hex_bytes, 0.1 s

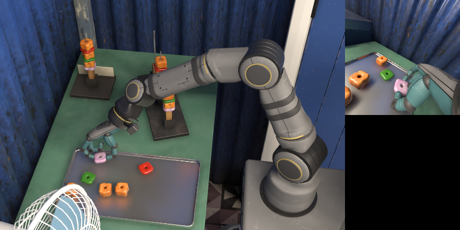R -189 1010 771, -3 91 -40, -100 0 7, 16, tips 14 18 91, 15 58 91, 6 37 58. Base. Camera 1814, 0 74 68, 100 0 0

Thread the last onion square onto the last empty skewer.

7D17C66F4800800800D37800800800800800800800800800800800800
